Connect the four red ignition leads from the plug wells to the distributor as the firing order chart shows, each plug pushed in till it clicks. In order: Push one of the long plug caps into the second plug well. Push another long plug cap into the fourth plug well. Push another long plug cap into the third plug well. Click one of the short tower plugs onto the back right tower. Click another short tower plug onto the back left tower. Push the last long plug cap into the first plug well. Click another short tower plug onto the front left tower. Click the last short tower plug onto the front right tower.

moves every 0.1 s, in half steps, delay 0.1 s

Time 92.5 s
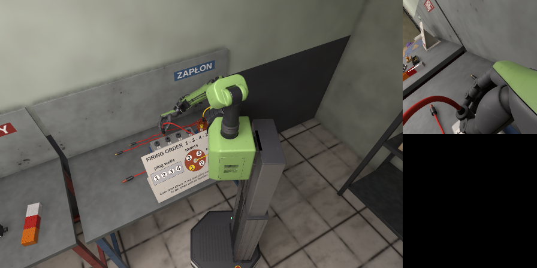C548 R442793521478549416405510530015t513531624i524560626m507561625r490543556e528723537

hold
hold
hold
R508504497500498500500t506521493i498488496m500493497
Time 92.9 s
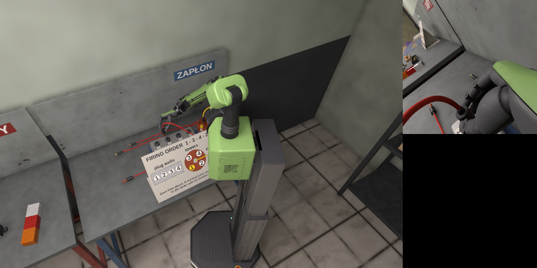C548 R442793521479550416405510530015t513530624i524560626m507561625r490543556e528722537

R519508493503494499500t507528489i497485494m499490495
R521514492t507529489i497484494
R519514493t506529488i497483493m499489495
R513514495
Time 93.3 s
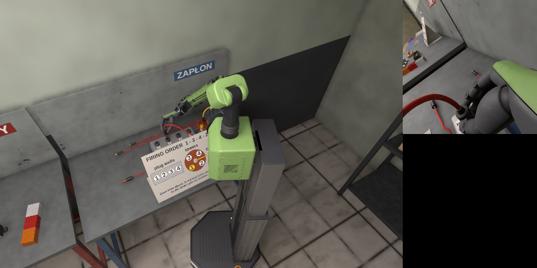C548 R446795520481551416404510528014t514531624i523560626m506561624r490543556e529722537

R507512499500502500500
R503506499
R500502500
hold
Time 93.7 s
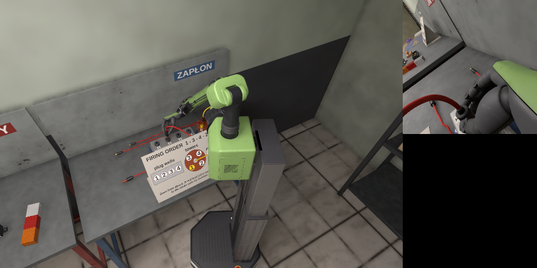C548 R447797520480551416405510529014t514531624i524560626m507561625r490543556e531724537

hold
R500502500500502500500
R502506501498504504500
R504510502498506504500
R502512501499506502500
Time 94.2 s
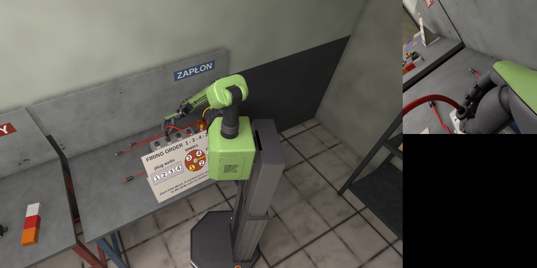C548 R447798520478550416405509530014t514531624i524560626m507561625r490543556e532725536

R500510500499506502500t507532486i496481492m499487494
R501510498498506499500t507529488i496483493m499489495
R500512500500506500500
R503512499500506500500t507530487i498482493m499488495
